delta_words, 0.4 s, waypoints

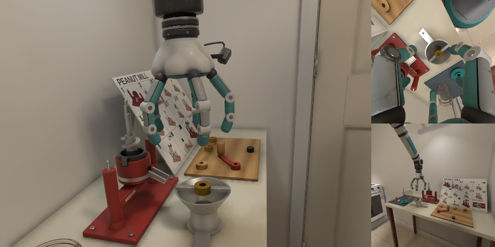R -4 129 442, 1 100 -3, -29 -3 -96, 114, tips 0 -65 147, 62 -20 147, 38 52 147, -38 53 147, -62 -20 147. Base. Camera 320, -2 27 96, 100 6 0

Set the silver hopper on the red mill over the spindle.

R right 22 down 69 near 14 tipaway 2 ccw 13 tipleft 1 open 1t500500500i500500500m501501500r499501500l499499500
